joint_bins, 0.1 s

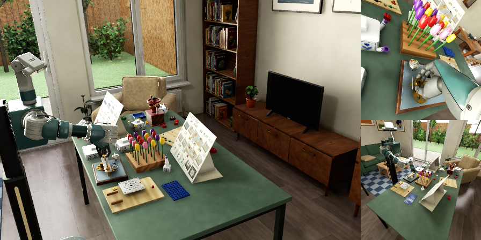R joints 73 6 -106 111 45 -108 139, 393 86 844, -1 2 -100, 85 -52 -3, 15, tips 14 31 124, 23 62 125, 6 61 124, -10 40 60, -21 39 55. Torso joints 705. Base. Camera 90 -1713 1787, 39 84 -38, 90 -43 -4

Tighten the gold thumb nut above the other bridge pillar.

128 127 127 127 128 126 130 34 128 123 129 128 130 128 128 130 128 128 128 129 128 128 129 128 128 128 128
